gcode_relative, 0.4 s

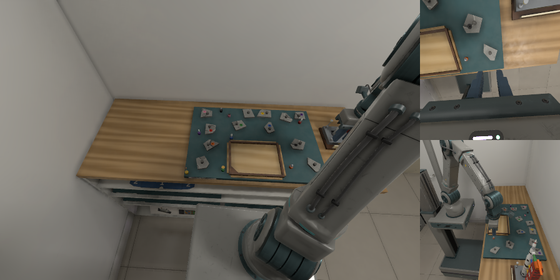R 418 -263 229, 0 1 -100, 0 -100 -1, 24. Base. Camera -5 157 756, 57 6 -82, 10 -99 0

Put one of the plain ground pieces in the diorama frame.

G91 G1 X-0.3 Y-0.2 Z-63.7
M100 (base) 0.2 0.0 0.0
